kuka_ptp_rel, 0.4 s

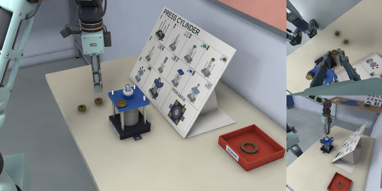R joints -22 25 40 100 -18 62 -106, 312 388 924, 0 1 -100, 10 99 1, 26. Torso joints 246. Base. Camera 256 -566 1474, 17 83 -54, 98 -21 -1

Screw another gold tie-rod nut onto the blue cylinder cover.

PTP_REL {A1 6.68, A2 0.05, A3 3.28, A4 -11.04, A5 0.15, A6 11.97, A7 -22.31}
GRIP(0.0)
